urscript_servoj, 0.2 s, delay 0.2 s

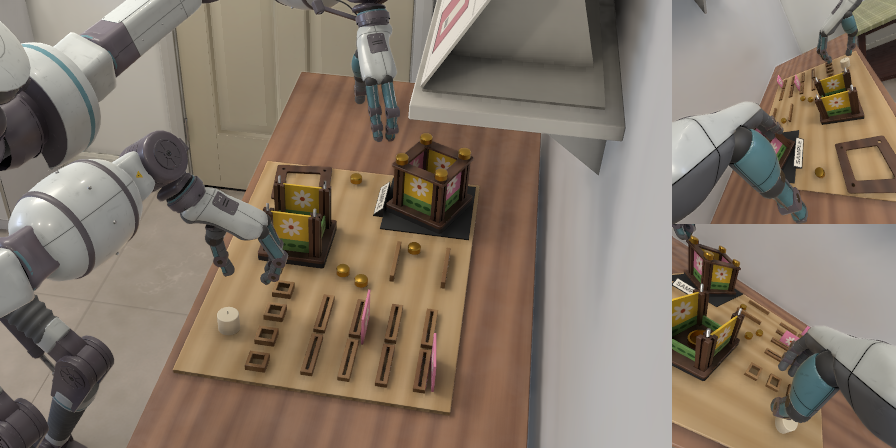R joints 143 32 -92 122 67 -76 78, 655 71 103, 6 4 -100, 95 30 7, 49, tips 21 24 153, 33 93 155, 9 93 154. L joints 24 102 25 98 125 -69 -33, 652 513 166, 0 -2 -100, -72 70 -1, 119, tips 21 14 152, 30 -130 154, 6 -130 154. Torso joints 283. Base. Camera 1351 -858 1114, -39 68 -62, 87 49 0
servoj([2.5042, 0.5586, -1.5992, 2.1360, 1.1714, -1.3345, 1.3600]) # right
rq_move(151) # right
set_thumb([0.021, 0.024, 0.153]) # right
set_index([0.033, 0.093, 0.155]) # right
set_middle([0.009, 0.093, 0.154]) # right
servoj([0.4209, 1.7873, 0.4283, 1.7034, 2.1744, -1.1958, -0.5798]) # left
rq_move(0) # left
set_thumb([0.021, 0.014, 0.152]) # left
set_index([0.030, -0.130, 0.154]) # left
set_middle([0.006, -0.130, 0.154]) # left
set_torso([0.283])
set_base([0.000, 0.000, 0.0000])

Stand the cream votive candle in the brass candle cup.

servoj([2.4757, 0.6900, -1.6279, 2.2188, 1.1378, -1.2997, 1.3213]) # right
rq_move(150) # right
set_thumb([0.021, 0.023, 0.153]) # right
servoj([0.4171, 1.7883, 0.4271, 1.7017, 2.1748, -1.1945, -0.5825]) # left
set_torso([0.285])
set_base([0.000, 0.000, 0.0002])
